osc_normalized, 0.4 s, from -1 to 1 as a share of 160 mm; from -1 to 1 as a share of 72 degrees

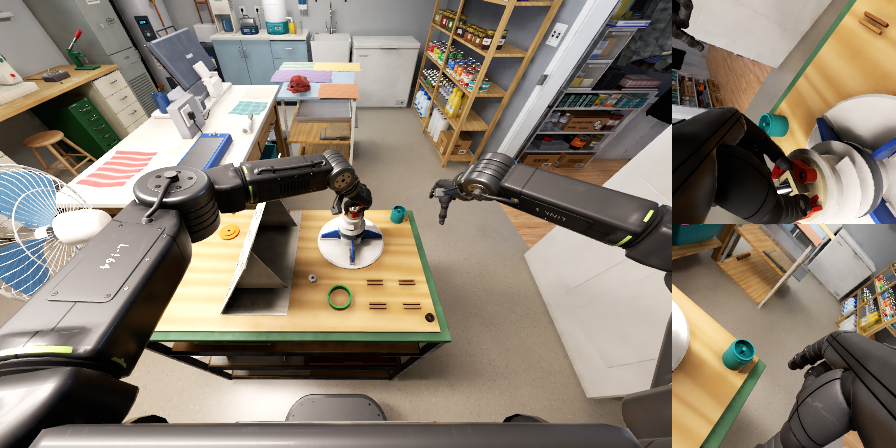R 575 -280 232, 0 0 -100, 100 0 0, 61, tips 13 -11 103, 12 89 104, 6 37 62, -8 34 56, -18 32 50. L 607 -55 190, 32 23 -92, -15 97 19, 15, tips 13 -20 105, 12 -58 106, 5 -37 62, -9 -34 56, -18 -33 50. Base. Head 0 49. Camera 133 -2 668, 66 0 -75, 0 -100 0

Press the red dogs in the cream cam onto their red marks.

[0.000, 0.000, 0.000, 0.000, 0.000, 0.000, -0.52, 0.000, 0.000, 0.000, 0.000, 0.000, 0.000, 0.000, 0.000, 0.000, 0.000, 0.000, 0.000, 0.000, 0.000, 0.000, -0.006, 0.000, 0.000, 0.000, 0.000, 0.000, 0.63, 0.000, 0.000, 0.000, 0.005, 0.000, -0.007, 0.000, 0.000, 0.000, 0.000, 0.000, 0.000, 0.000, 0.000, 0.000, 0.000, 0.000, 0.000, 0.000, 0.000]
